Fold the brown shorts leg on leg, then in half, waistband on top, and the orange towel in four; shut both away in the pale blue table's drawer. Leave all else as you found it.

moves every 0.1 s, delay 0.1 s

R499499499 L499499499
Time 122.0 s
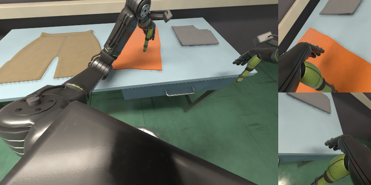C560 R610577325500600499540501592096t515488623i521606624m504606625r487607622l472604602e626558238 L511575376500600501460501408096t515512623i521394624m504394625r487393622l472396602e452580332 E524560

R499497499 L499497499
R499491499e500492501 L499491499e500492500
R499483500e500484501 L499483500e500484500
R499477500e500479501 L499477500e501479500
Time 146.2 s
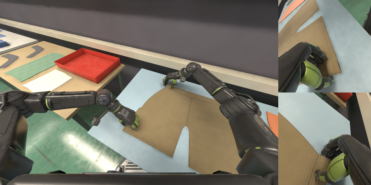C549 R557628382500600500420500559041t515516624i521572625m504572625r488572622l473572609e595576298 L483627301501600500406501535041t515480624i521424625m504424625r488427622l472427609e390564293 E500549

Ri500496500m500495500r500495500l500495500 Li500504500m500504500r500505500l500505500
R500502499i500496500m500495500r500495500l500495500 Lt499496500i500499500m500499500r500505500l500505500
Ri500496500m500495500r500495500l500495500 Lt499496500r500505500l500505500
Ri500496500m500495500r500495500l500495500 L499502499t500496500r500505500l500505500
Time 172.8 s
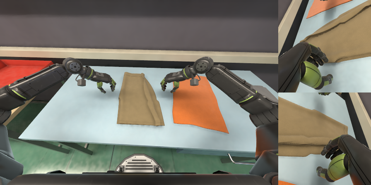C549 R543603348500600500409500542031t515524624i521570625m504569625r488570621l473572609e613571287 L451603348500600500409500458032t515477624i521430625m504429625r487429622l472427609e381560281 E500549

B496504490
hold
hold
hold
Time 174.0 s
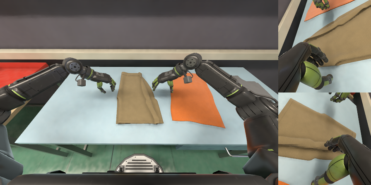C549 R534603348508600499403508522096t515491624i521602625m504603626r488603623l471603603e605571292 L451603347500600500409500458032t515477624i521430625m504429625r487429622l472427609e380559282 E500549

R475498501499486493500r500502499
R477499503499487493500
R478500505498488494500
R479504506498489493500
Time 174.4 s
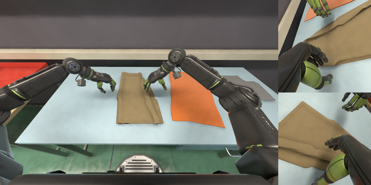C549 R523603350519598500402519501096t515487623i521606624m504606626r488607621l472604602e592568302 L451603347500600500409500458032t515477624i521430625m504429625r487429622l472427609e380559282 E500549

R479514507498490493500
R479523507498491493500
R484529505498493494500
R492529502499496497500
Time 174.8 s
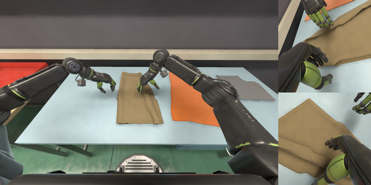C549 R514610353529596500405529485096t515487623i521606624m504606626r488607621l472604602e577568309 L451603347500600500409500458032t515477624i521430625m504429625r487429622l472427609e380559281 E500549

R498525500500498499500
R500518500
R501508499
hold
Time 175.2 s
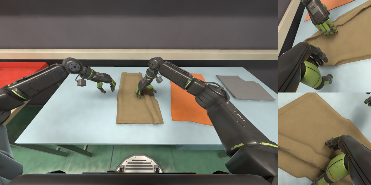C549 R513621353531595500407531482096t515487623i521606624m504606626r488607621l472604602e572572309 L451603347500600500409500458032t515477624i521430625m504429625r487429622l472427609e380559281 E500549

hold
R501499499
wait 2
R502499499
hold
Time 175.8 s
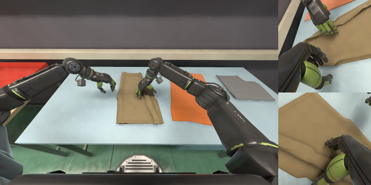C549 R513621353531595500406531482096t515487623i521606624m504606626r488607621l472604602e572572309 L451603347500600500409500458032t515477624i521430625m504429625r487429622l472427609e380559281 E500549

hold
hold
R503499499
R507500498
R511500497e509498498
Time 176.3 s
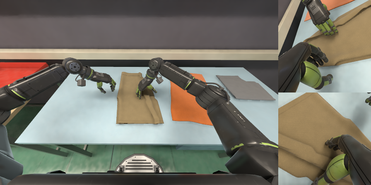C549 R514621353531595500406531482096t515487623i521606624m504606626r488607621l472604602e574572309 L451603347500600500409500458032t515477624i521430625m504429625r487429622l472427609e380559281 E500549

R513500497
R514500498501500500500
R513500497
R514499496
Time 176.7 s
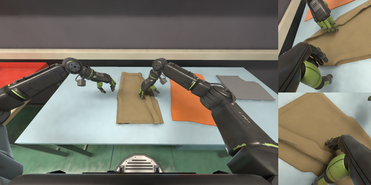C549 R519621353531595501406531482096t515487623i521606624m504606626r488607621l472604602e579572307 L451603347500600500409500458032t515477624i521430625m504429625r487429622l472427609e380559281 E500549

R513498496500500499500
R513498496500500498500
R513497496500500498500
R514497496
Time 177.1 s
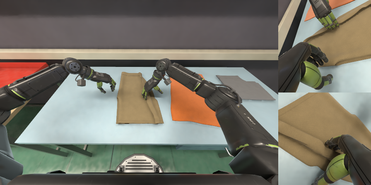C549 R524621352532595501407532482096t515487623i521606624m504606626r488607621l472604602e582572306 L451603347500600500409500458032t515477624i521430625m504429625r487429622l472427609e380559281 E500549

R513497497500500499500
R513498496
R513498496
R514498497
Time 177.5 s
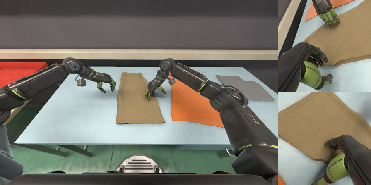C549 R530620350534594501408534482096t515487623i521606624m504606626r488607621l472604602e587572304 L451603347500600500409500458032t515477624i521430625m504429625r487429622l472427609e380559281 E500549

R513498497
R513498496
R513498496
R514499496
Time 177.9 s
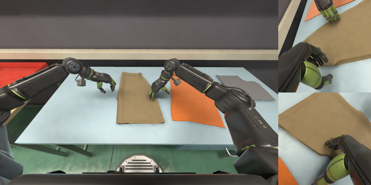C549 R536620349534594501407534482096t515487623i521606624m504606626r488607621l472604602e591572302 L451603347500600500409500458032t515477624i521430625m504429625r487429622l472427609e380559281 E500549

R514500497
R513500497
R513500497
R510500497
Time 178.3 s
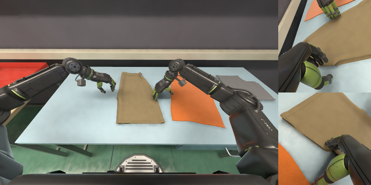C549 R541620348534594501407534482096t515487623i521606624m504606626r488607621l472604602e594572300 L451603347500600500409500458032t515477624i521430625m504429625r487429622l472427609e380559282 E500549

R508500497
hold
hold
hold
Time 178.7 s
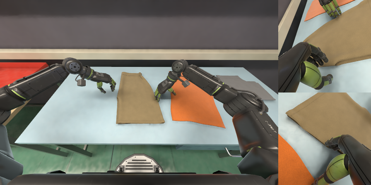C549 R544620347534594501407534482096t515487623i521606624m504606626r488607621l472604602e597572298 L451603347500600500409500458032t515477624i521430625m504429625r487429622l472427609e380559282 E500549

hold
R500494500500503502500t500506502i500492502m500494500r500493500l500496502 L503498504500498499500t500507500i500493500m500493500r500493500l500493500
R500488502501507504500t500512502i500484502m500488500r500487500l500491505 L506496510500495499500t500509500i500491500m500491500r500491500l500491500
R500484504502510507500t500511501i500486501m500489500r500488500e508494496 L508495515500492498500
R498481505503512509500t500511500i500490500m500489500r500488500l500494503 L510495519500490497500
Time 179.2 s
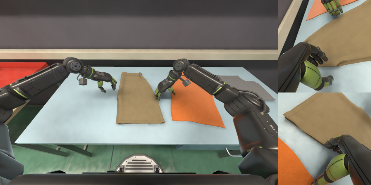C549 R544618348531595499406531487091t515493625i521597626m504600626r488599621l472600605e598571298 L452602350501600500411501454043t515482624i521424625m504424625r487423622l472421609e381559283 E500549

R497480507504514509500t500509499i500491499m500489499r500487500l501492503 L511495521500489497500
R496482508503514508500t500510500i500490500m500488500r500488500l501490502 L511496521500489497500
R496485509503514507500t500503500i500501500m500497500r500496500 L511497520500490498500
R495488509503514507500t500512500i500496500m500497500r500497500l500493500 L511498519499491499500
